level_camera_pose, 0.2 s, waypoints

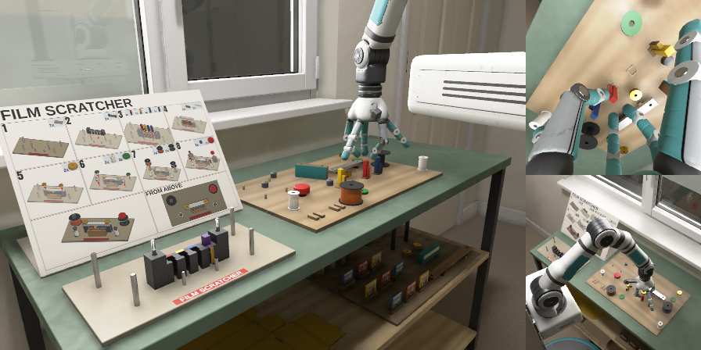R 273 262 1031, 0 100 -1, -52 1 85, 31, tips 0 -24 147, 113 -37 129, 14 18 146, -14 19 146, -113 -36 129. Base. Camera 1103, -1 29 96, 100 2 0
R568565508500600499448501585031t500500500i500500500m500500500r500500500l500500500 B500500500

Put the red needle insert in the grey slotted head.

R568567508500600499448501585023t500505500m497497500r503496500
